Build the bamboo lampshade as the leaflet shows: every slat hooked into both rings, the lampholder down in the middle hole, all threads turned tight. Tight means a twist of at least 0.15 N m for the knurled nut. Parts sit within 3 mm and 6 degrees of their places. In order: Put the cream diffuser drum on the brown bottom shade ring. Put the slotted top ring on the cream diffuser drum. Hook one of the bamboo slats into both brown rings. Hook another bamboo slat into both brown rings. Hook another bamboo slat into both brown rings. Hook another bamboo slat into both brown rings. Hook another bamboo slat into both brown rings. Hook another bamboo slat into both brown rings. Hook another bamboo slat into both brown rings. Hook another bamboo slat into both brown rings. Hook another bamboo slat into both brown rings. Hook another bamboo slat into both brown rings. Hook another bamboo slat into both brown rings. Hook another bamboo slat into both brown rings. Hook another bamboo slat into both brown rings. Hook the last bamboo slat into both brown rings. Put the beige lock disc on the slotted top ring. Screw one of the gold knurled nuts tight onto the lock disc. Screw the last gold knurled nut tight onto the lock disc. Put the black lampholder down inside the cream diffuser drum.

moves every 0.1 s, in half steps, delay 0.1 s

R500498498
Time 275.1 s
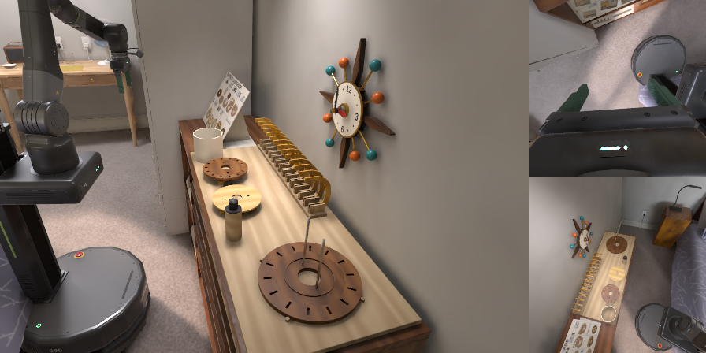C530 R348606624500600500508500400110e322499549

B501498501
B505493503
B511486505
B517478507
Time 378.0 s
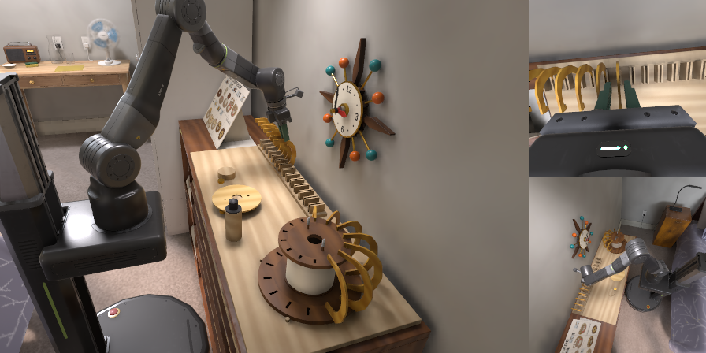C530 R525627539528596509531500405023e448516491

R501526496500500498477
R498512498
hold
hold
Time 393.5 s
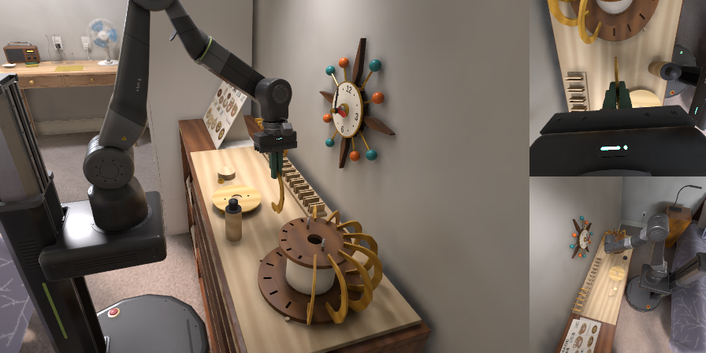C530 R514618451506598482406500466005e439501456

R484500376498562500500
R486502377498562500500
R488504377498562500500
R494506376500558500500
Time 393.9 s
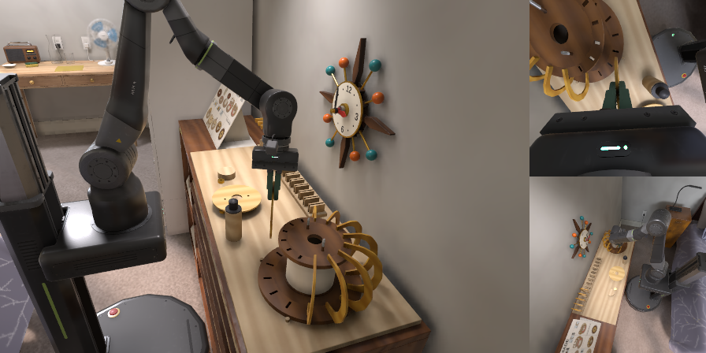C530 R510618421497598481402500518005e443501445

R502508378500552500500
R516510379498540500500
R526512381498530502500
R532512390498522502500
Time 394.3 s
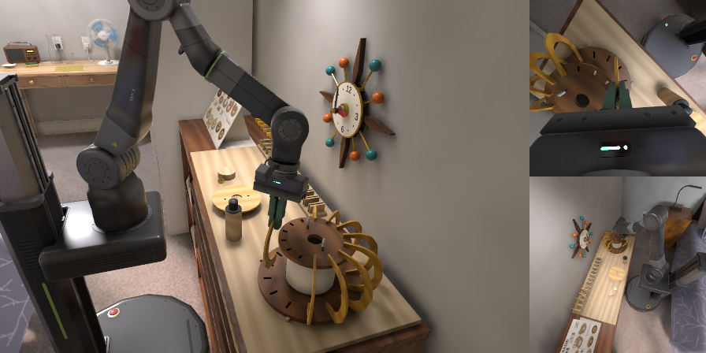C530 R512620398491598483411500546005e449504437

R534514403498514500500
R530514424498508498500
R521514447
R511518474498502500500
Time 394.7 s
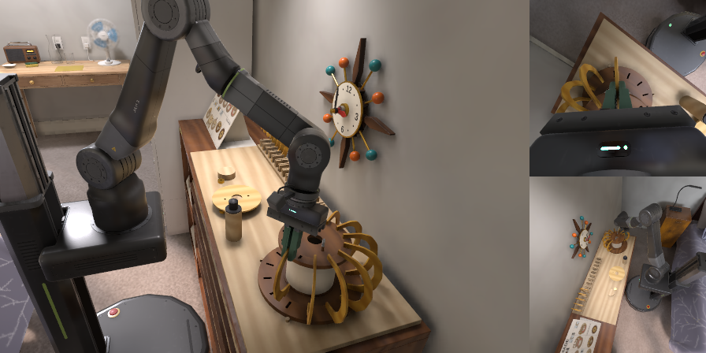C530 R519624378489598484417500555005e461512425

R504520491
R500512500
hold
hold
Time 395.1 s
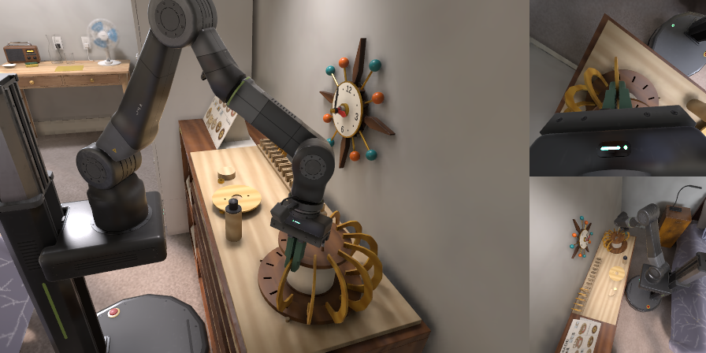C530 R520627376489598483417500556005e463514424

hold
hold
hold
R497498504
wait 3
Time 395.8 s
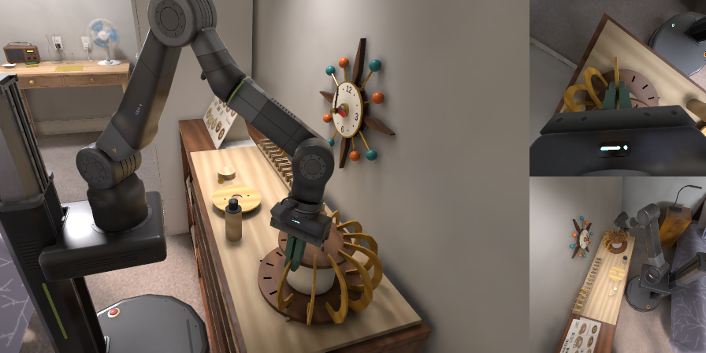C530 R520627377489598483417500556005e463514424

R498500502
R498502502
R498504502
R498506502
R498508502
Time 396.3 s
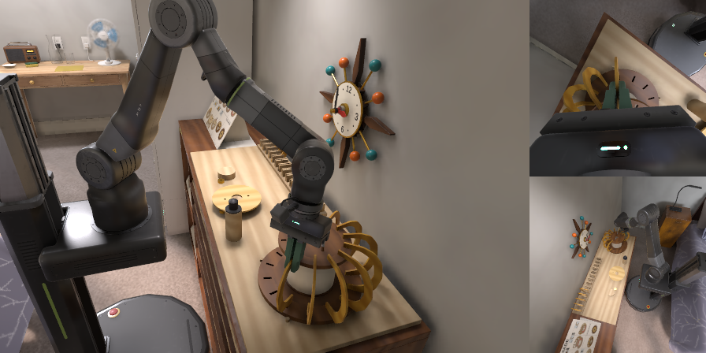C530 R520628377489598483417500556005e463514424

R498508502
R498508502
R498508500
R498506502
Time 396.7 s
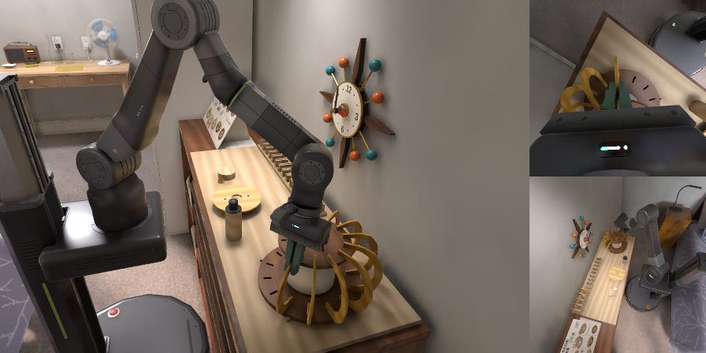C530 R520630377489598483417500556005e464515424

R498504502
hold
R498504502
hold
hold
R498498502
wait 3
R498498502500500500515
hold
hold
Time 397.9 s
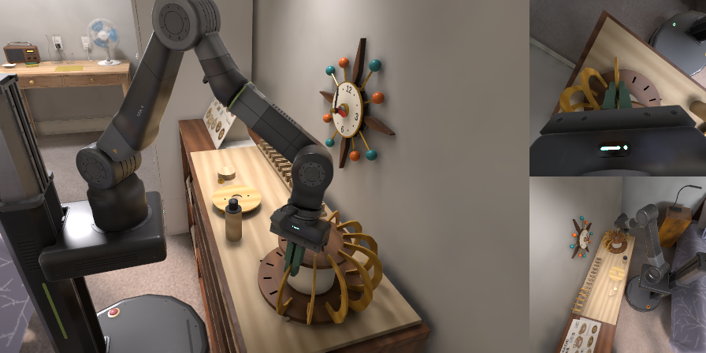C530 R520631377489598483417500556005e465515423

hold
hold
hold
R498492502
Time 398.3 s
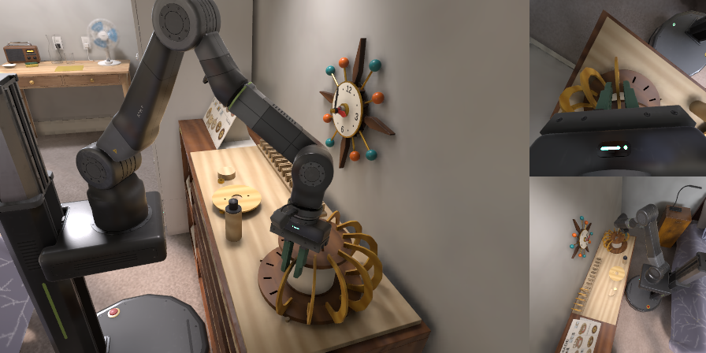C530 R520631377489598483417500556020e465515423

R498476502
R497452504500498500500
R496428507500496500500
R498424522500492498503
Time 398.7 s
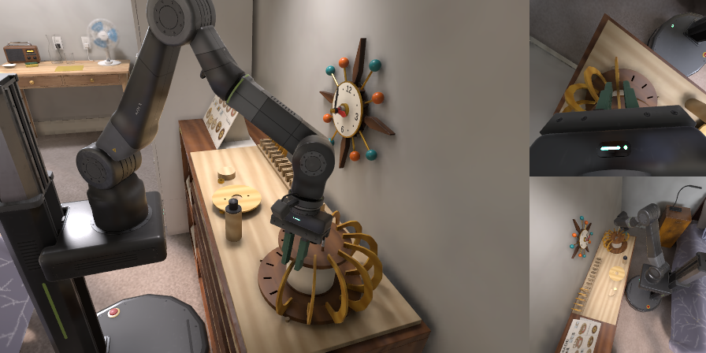C530 R520621377489598483416500554020e460512425

R498444551502482498500
R498470579502468500500
R497488607502458500500
R497496624502452500500
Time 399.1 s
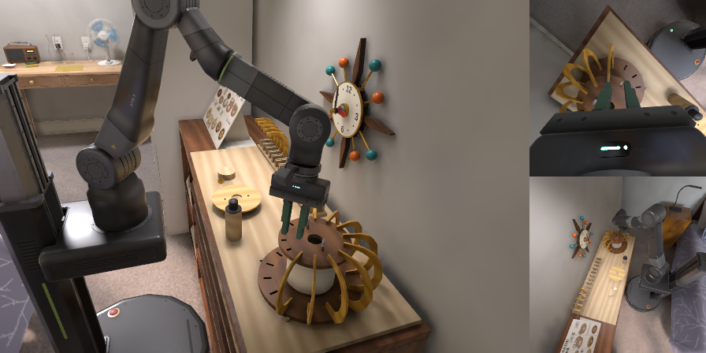C530 R520614390493598483408500539023e454507431

R498500630502450500500
R498500630502448498500
R498500630502448498500
R498500630504448501500
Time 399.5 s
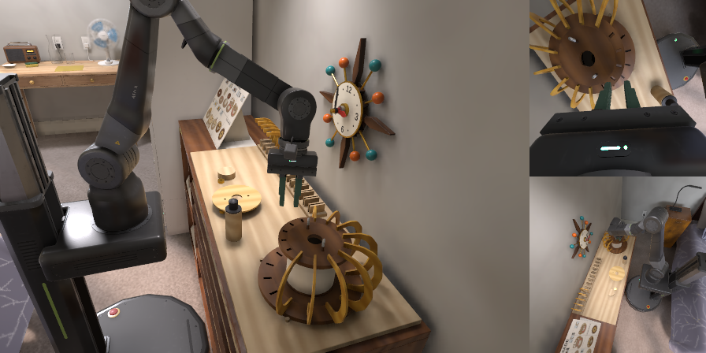C530 R520614418500598482400500502023e447503443

R498500630504450501500
R498500630504450501500
R498500632504448501500
R498500632504448501500
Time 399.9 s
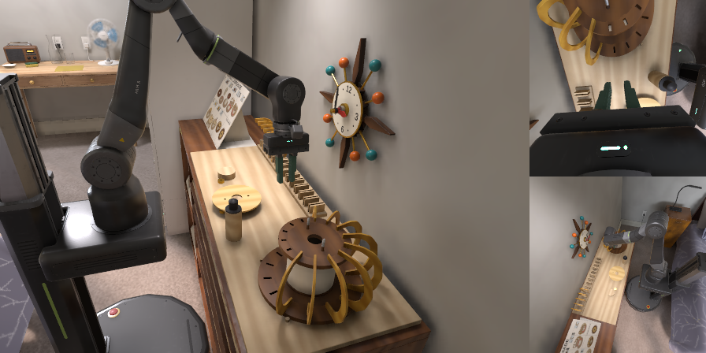C530 R520614446505599484407499464023e442501452

R498500632504450501500
R500500631504450501500
R500500631504448501500
R498500632504448501500
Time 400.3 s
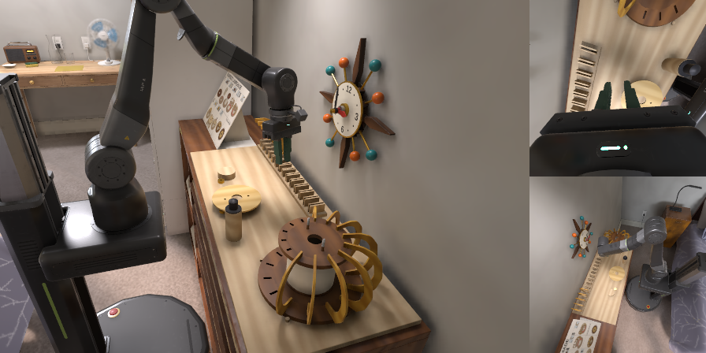C530 R519614475510599489427500432023e441502461

R498502632502448502500
R498500632502448502500
R498500632504450503500
R498500630504450503500
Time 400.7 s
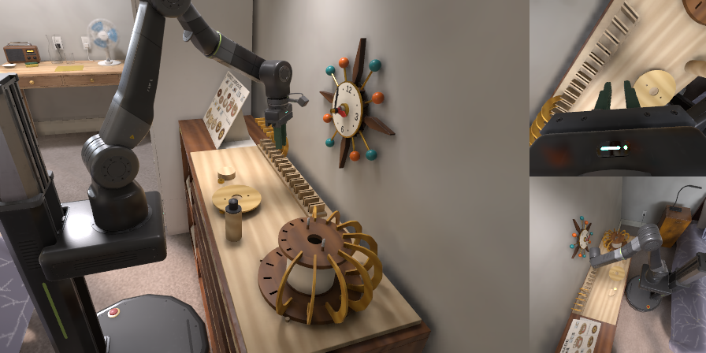C530 R519614507512599495463499407023e442506475

R498500630502448502500
R498500630502448502500
R496500630502450502500
R497500624502452500500
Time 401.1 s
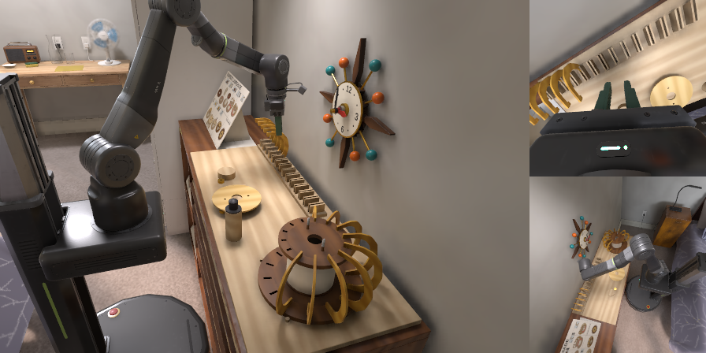C530 R518614532511599499496499400023e444511485

R495502613502456500500
R496510591502462502500
R498528563502474502500
R499546535502486500500
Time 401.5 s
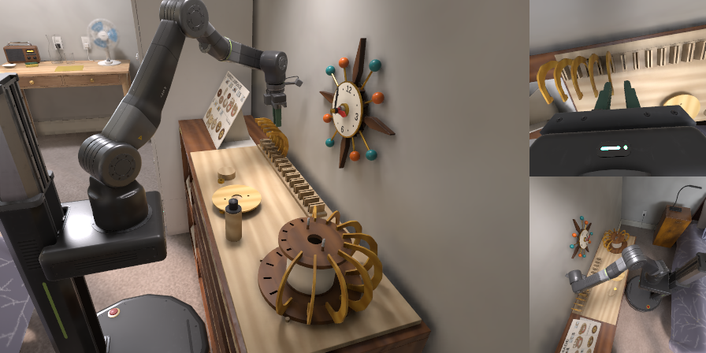C530 R518616555510600502527499404023e447519498

R499558514
R500558502
R498544498
R499526496500500500477
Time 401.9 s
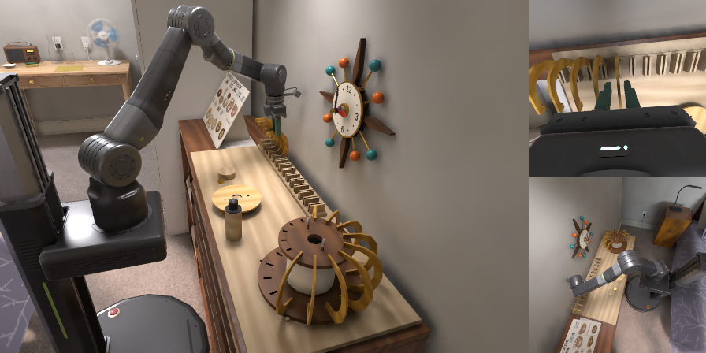C530 R518628558509600503530500405023e450525503

R499510496
hold
hold
hold
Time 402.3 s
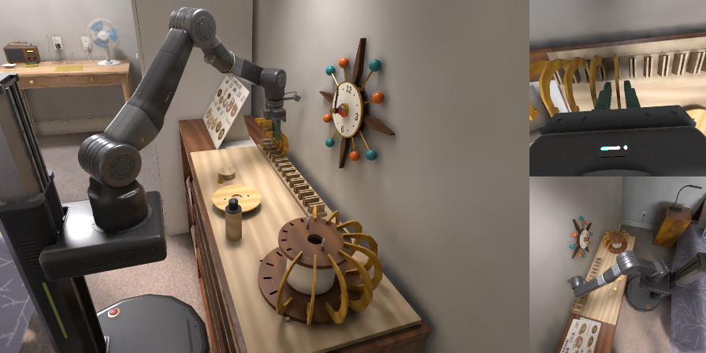C530 R518631558509600503530500405019e451526504

hold
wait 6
R499498496
hold
hold
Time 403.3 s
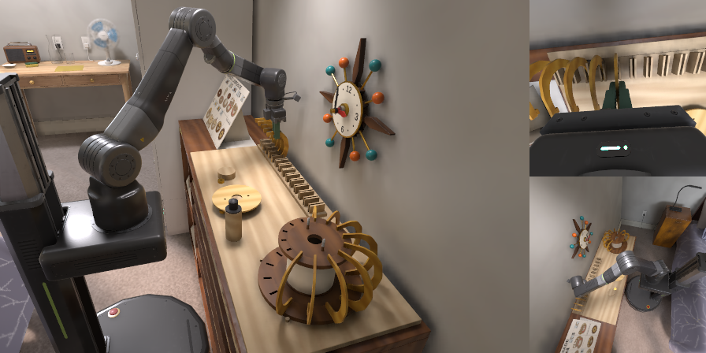C530 R518631558509600503531500405005e451526504

hold
R499478496
R499458496
R499442496
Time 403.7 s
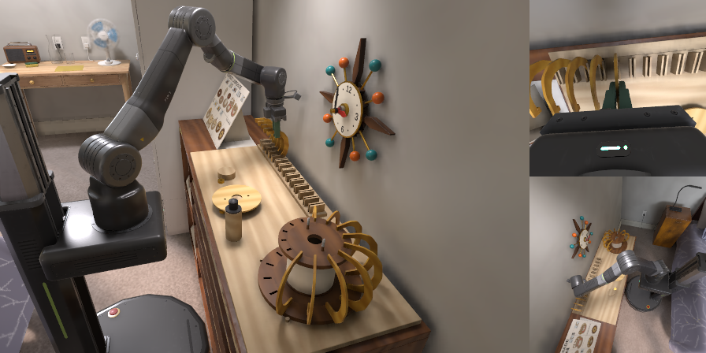C530 R518627558509600503530500405005e450525503

R498442489500504500500
R496456469500516500500
R491478443500528500500
R487490412500544500500
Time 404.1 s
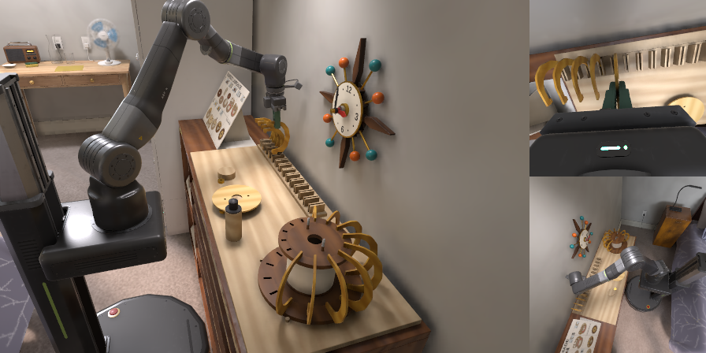C530 R517618553510600502523500403005e448521499

R486494385500558500500
R485494374500564500500
R485494372500566500500
R485494372498566500500
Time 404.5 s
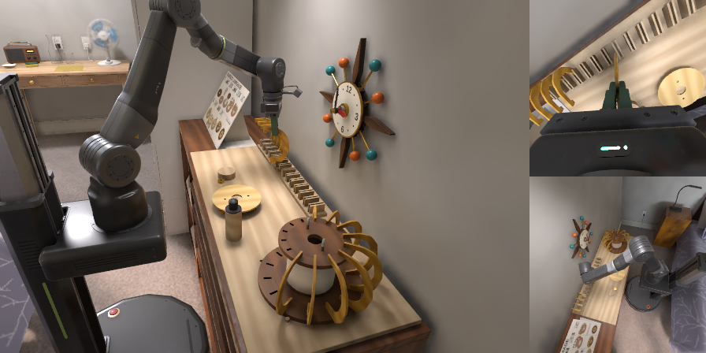C530 R514617526510600498474501404005e443510483

R487496373498566500500
R487496373500566500500
R489494373500568500500
R491494372498568502500
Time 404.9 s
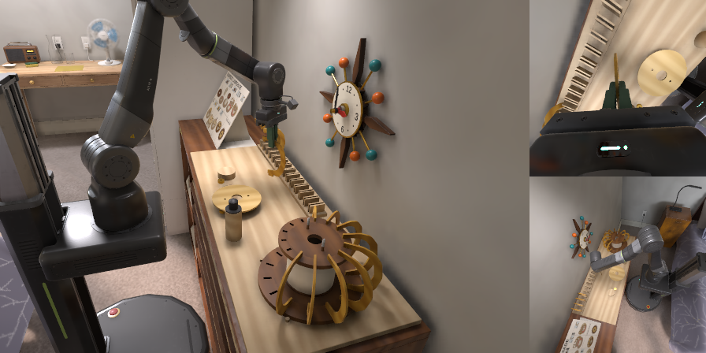C530 R512616502508600494435501424005e440505474

R491494372498568502500
R493494374498568500500
R495494374498568500500
R497494375498570500500
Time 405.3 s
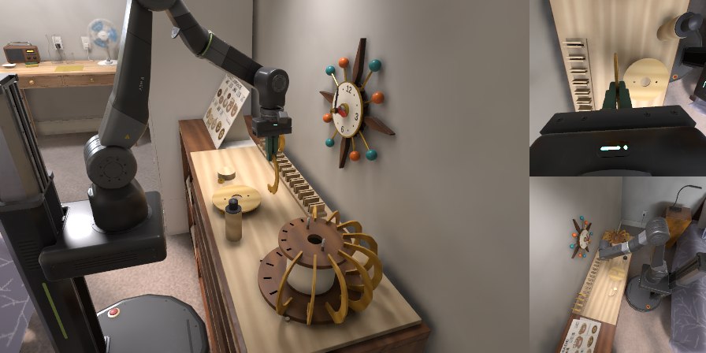C530 R510615471503600491404500473005e437501460

R497496375498570500500
R499494375498570500500
R501494374500570500500
R503494374500570500500
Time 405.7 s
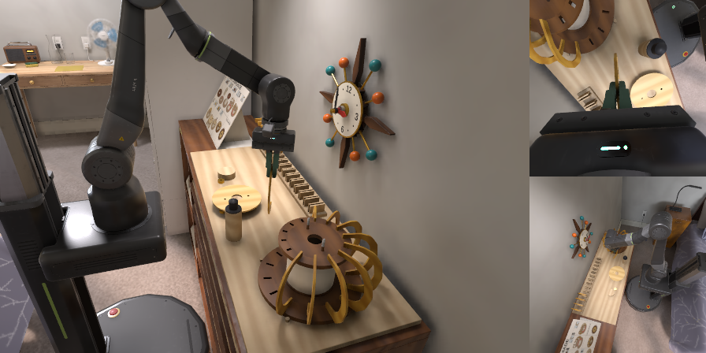C530 R510614447498600491402500519005e438500453

R505496376498570500500
R505500376498568500500
R505504376498562502500
R505510376498554502500
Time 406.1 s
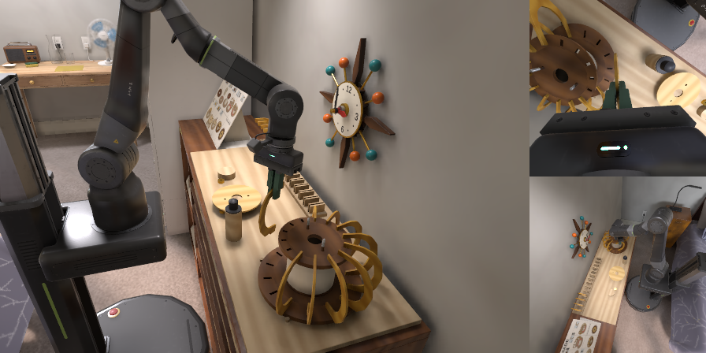C530 R511614420494600493424500565005e441501444

R504520380498544500500
R502528388498530500500
R501532402498518500500
R501532425498510500500
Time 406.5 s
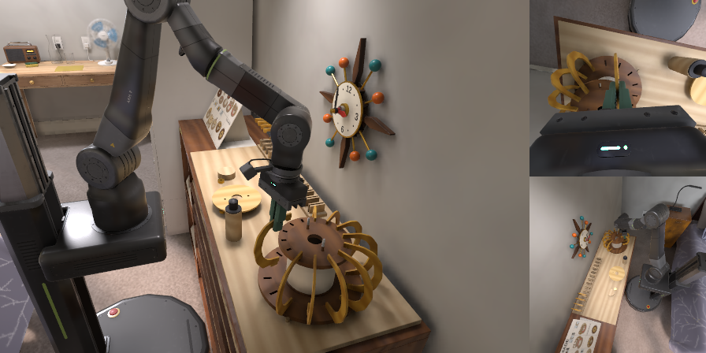C530 R512619395491599495447499585005e449505433

R500532449
R501528476
R500522492
R498512500
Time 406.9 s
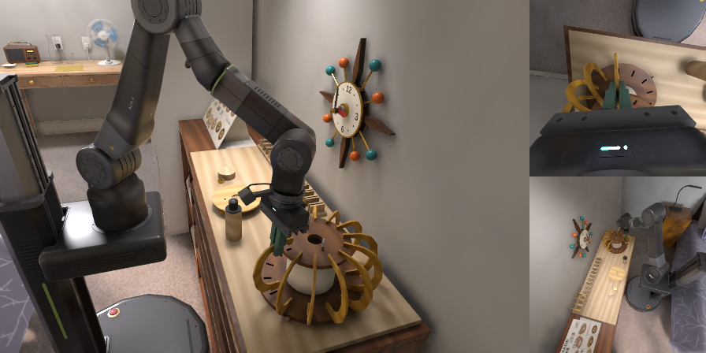C530 R512626386491599495449500586005e455509426

R498504502
hold
hold
R500498502
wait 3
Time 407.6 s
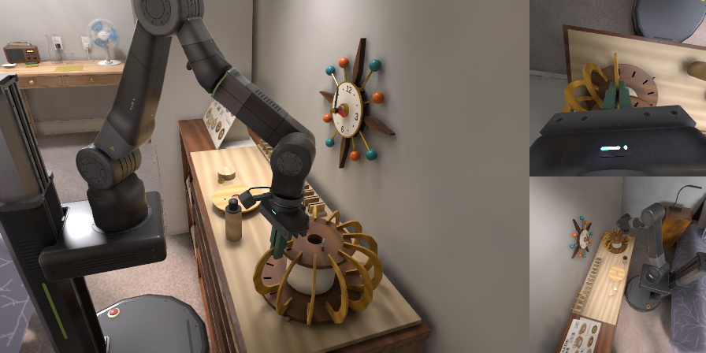C530 R512627386491599495449500586005e456509426

R497498504
R497498505
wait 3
R498500502
R498502502
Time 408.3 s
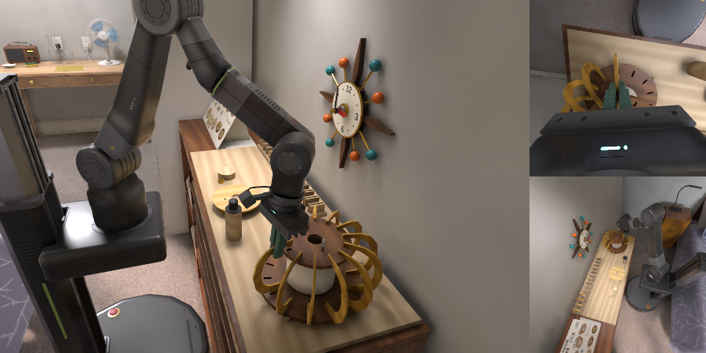C530 R512627386491599495449500586005e456509426

R498504502
R498506502
R498508502
R496508501
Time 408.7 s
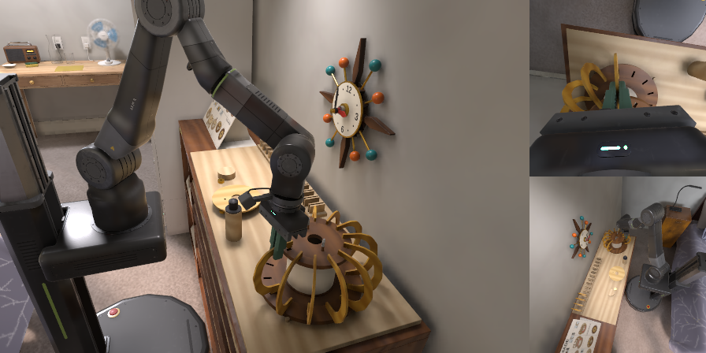C530 R512628386491599495449500586005e457510426

R496508501
R498508502
R498508502
R498506502
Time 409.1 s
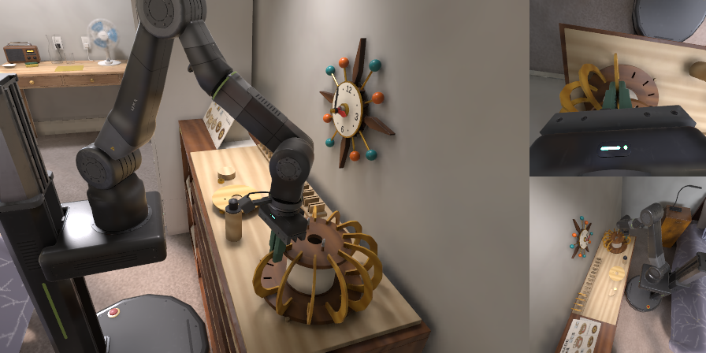C530 R512631386491599495449500586005e458510426

R498498502
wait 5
R498498502500500500515
hold
hold
hold
hold
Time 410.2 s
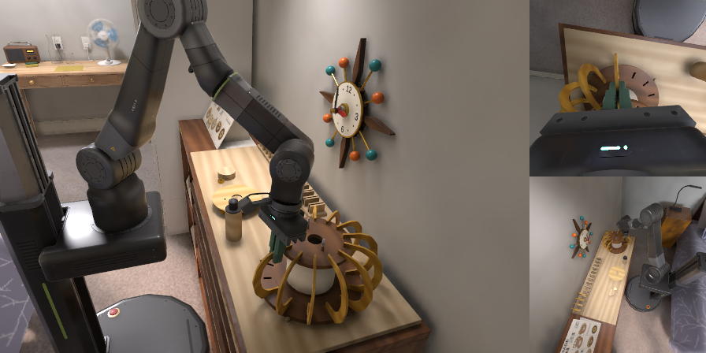C530 R512631386491599495449500586012e458511426

hold
hold
R498486502
R498466502
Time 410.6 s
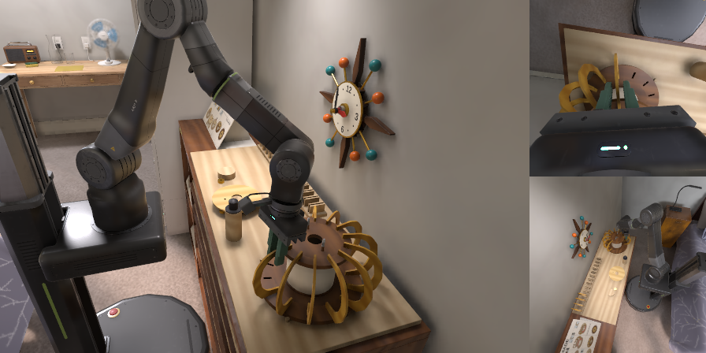C530 R512630386491599495449500586020e458510426

R497442504500498500500
R498424510500496500503
R498432530500488498500
R500456553500476498500
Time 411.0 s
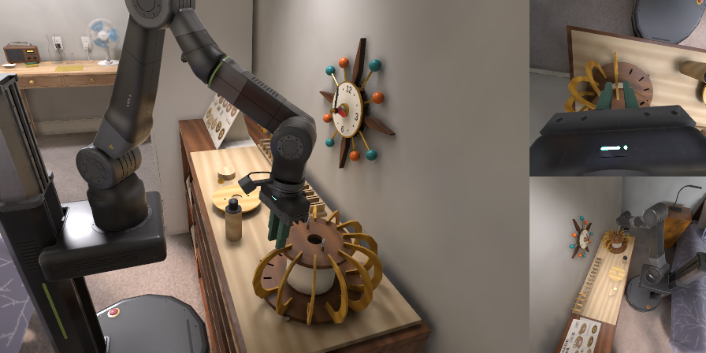C530 R512616389492600495445500584020e450505429

R500478582502462500500
R501490606502450500500
R500498620502444498500
R501500625502444498500
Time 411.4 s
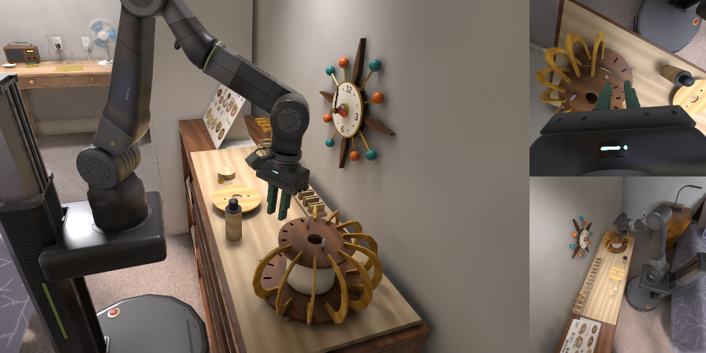C530 R512614407494600493423500564023e445503436

R502500623502444498500
R502500623502444498500
R499500624502442498500
R501498625504442499500
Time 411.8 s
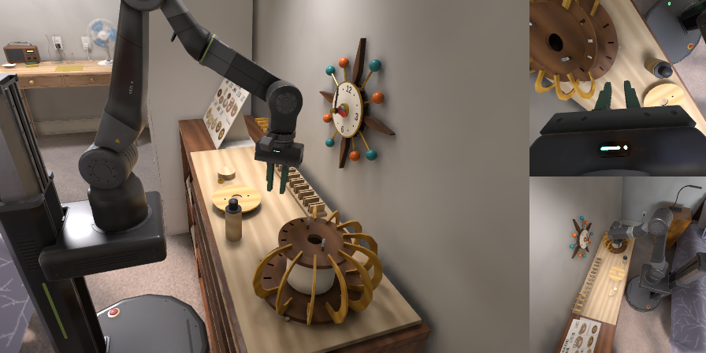C530 R513614437499600492402500521023e439500448

R499500624504444501500
R500500622504444501500
R501500625504442501500
R501500625504442501500
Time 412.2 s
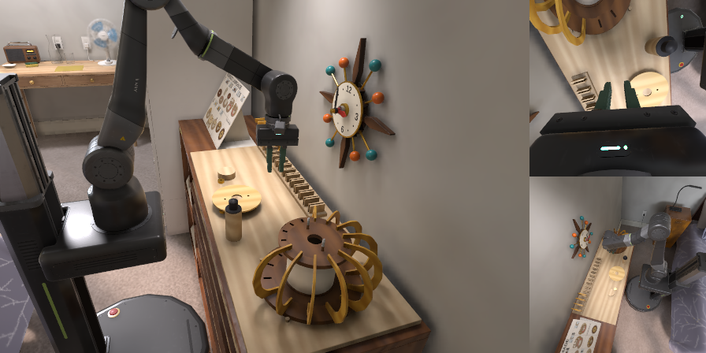C530 R513614460501600494401500484023e438500454

R501500625504444501500
R502500623504444501500
R501500625504442501500
R501500625504442501500
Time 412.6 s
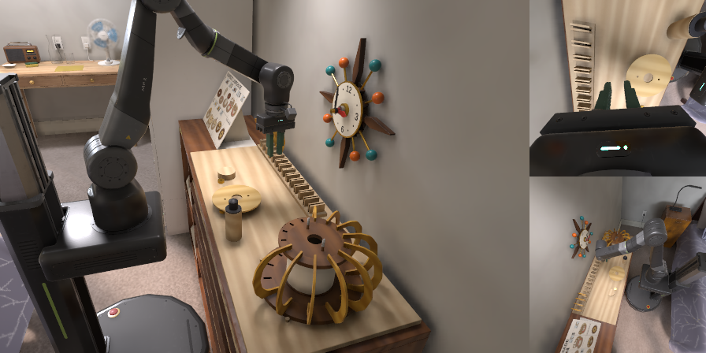C530 R513614491502600496421500439023e440503467

R501500625502444500500
R502500623502444500500
R500500622504442503500
R500500622504442503500
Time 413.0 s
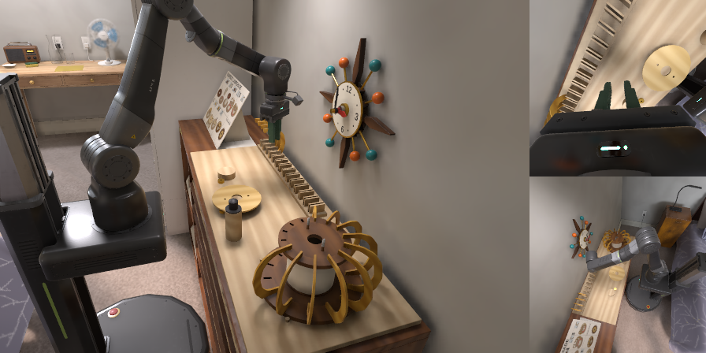C530 R514614515503600498449500414023e442507476

R500500622502444502500
R500500622502444502500
R500500620502444502500
R501498618502444500500
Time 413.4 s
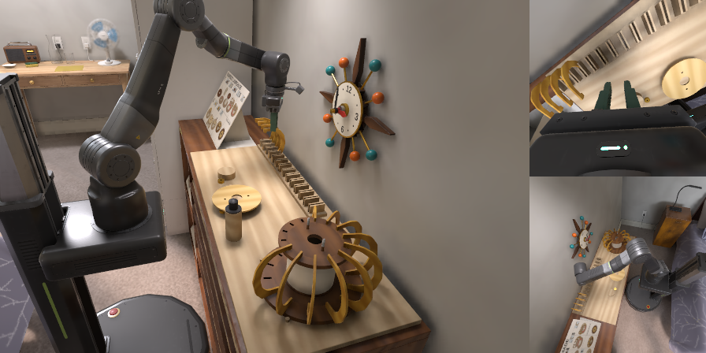C530 R514614542501600499489499401023e446514490

R499500606502450500500
R498504589502458502500
R499520563502468502500
R500540539502480500500
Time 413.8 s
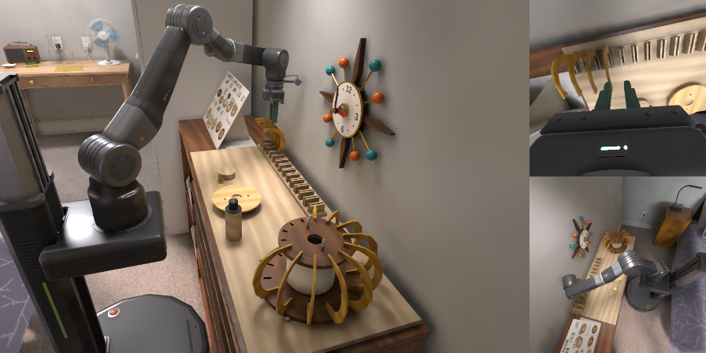C530 R514616565500600499527500404023e450527506

R498554518
R499558504
R498548498500498500500
R499534496500498500477
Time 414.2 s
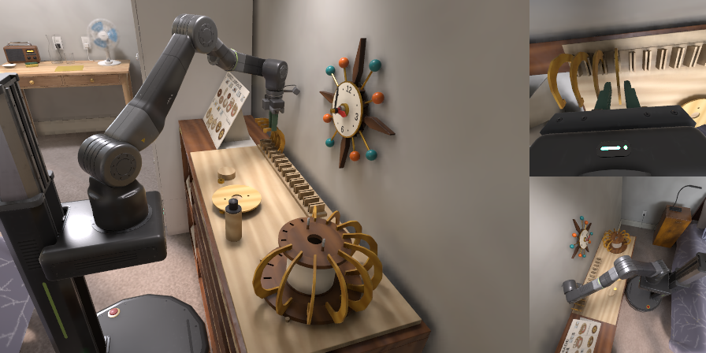C530 R514627568500600500530500405023e451531509

R498516498
R498506498
R498500498
hold
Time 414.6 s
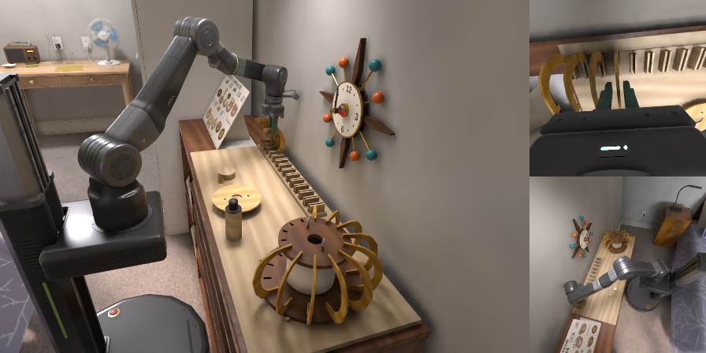C530 R514631568500600500531500405008e452533511

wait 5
R499498496
R499498494
hold
hold
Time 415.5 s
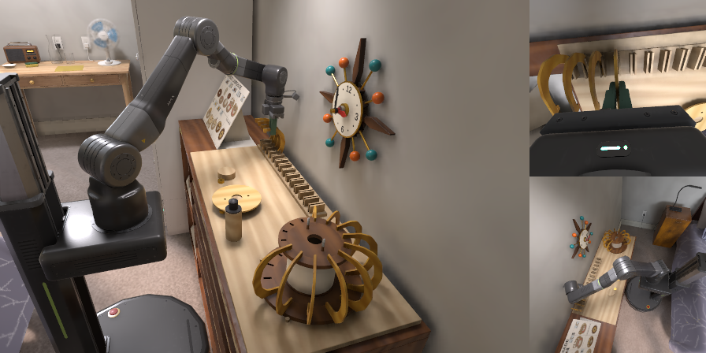C530 R514631567500600500531500405005e452532510

hold
R498478498
R498458498
R499440496500502500500
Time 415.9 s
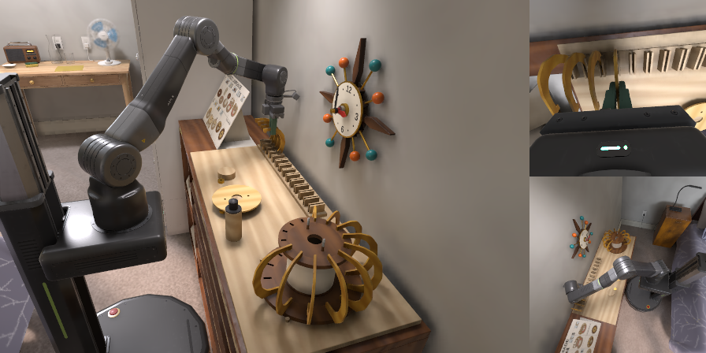C530 R514630567500600500531500405005e452532510

R498434489500506500500
R498450469500516500500
R497476446500528500500
R497496416500546500500
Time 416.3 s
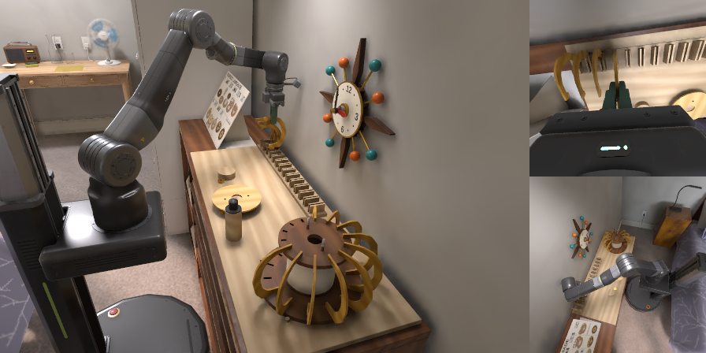C530 R514618565500600500525500403005e450527505

R497506391500562500500
R496508379500570500500
R494506376500572500500
R494504376500572500500
